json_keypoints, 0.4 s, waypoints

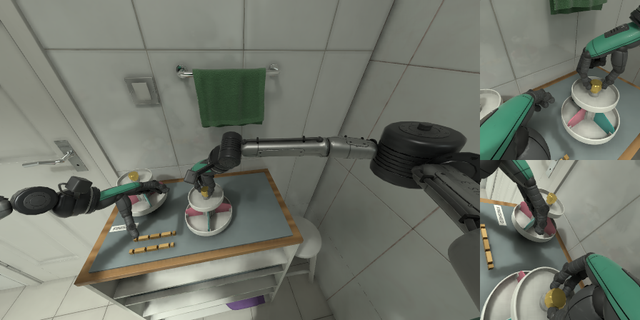R 488 28 163, 1 0 -100, 77 64 1, 19, tips 14 27 124, 26 62 125, 4 61 124, -10 42 56, -22 42 51. L 431 172 163, -17 -54 -82, -95 31 0, 96, tips 15 28 114, 21 -120 114, 4 -122 116, -13 -122 112, -28 -118 91. Base. Camera 113 -16 554, 79 -15 -60, -17 -98 1
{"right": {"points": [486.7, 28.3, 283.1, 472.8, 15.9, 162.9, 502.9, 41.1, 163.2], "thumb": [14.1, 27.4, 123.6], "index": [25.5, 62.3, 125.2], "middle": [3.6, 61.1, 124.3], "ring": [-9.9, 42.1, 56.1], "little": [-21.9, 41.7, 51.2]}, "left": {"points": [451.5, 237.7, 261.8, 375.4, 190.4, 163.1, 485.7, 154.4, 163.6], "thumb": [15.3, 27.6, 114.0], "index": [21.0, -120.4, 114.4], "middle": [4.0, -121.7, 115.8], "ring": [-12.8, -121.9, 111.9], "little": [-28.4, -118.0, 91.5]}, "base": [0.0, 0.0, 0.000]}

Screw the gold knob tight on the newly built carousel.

{"right": {"points": [487.2, 28.0, 278.7, 476.1, 31.0, 158.7, 499.7, 25.3, 158.8], "thumb": [19.0, 63.3, 107.9], "index": [20.9, 42.6, 117.2], "middle": [4.8, 43.9, 115.7], "ring": [-10.8, 42.8, 55.4], "little": [-21.4, 41.1, 51.8]}, "left": {"points": [452.2, 237.9, 261.4, 376.1, 190.5, 162.8, 486.3, 154.5, 163.1], "thumb": [15.2, 27.8, 113.8], "middle": [4.1, -121.7, 115.7], "ring": [-12.7, -122.1, 111.8], "little": [-28.2, -118.2, 91.4]}, "base": [-0.1, 0.1, 0.000]}
